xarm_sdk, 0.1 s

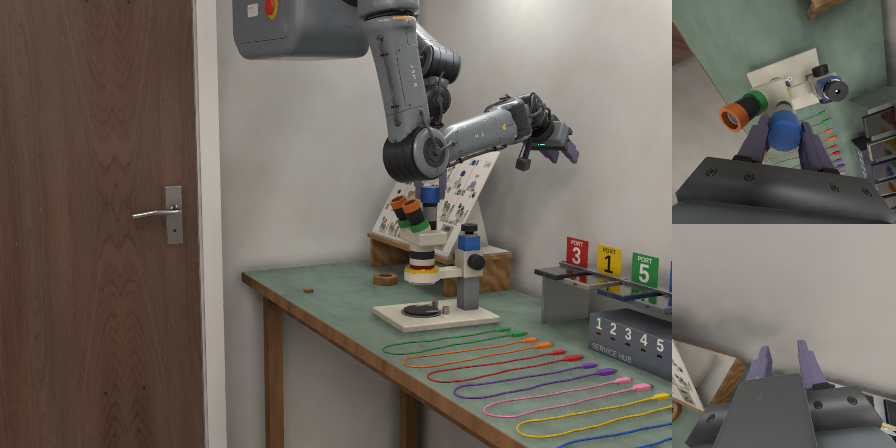R 593 -137 374, 83 26 -50, 33 -94 4, 38. L 309 -19 292, 0 0 -100, 78 -62 0, 42. Base. Camera -783 -1559 528, 48 86 -16, 88 -48 0
right.set_servo_cartesian([593.2, -137.4, 373.6, 175.2, -60.0, 23.4])
right.set_gripper_position(344)
left.set_servo_cartesian([309.0, -18.7, 292.3, 179.8, -0.2, 51.7])
left.set_gripper_position(381)
base.move(0.0, 0.0, 0.0)

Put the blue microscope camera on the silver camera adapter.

right.set_servo_cartesian([593.3, -104.3, 378.7, 167.6, -62.8, 38.5])
left.set_servo_cartesian([309.0, -18.6, 292.0, 179.9, -0.1, 51.7])
left.set_gripper_position(293)
base.move(0.1, -0.1, 0.0)
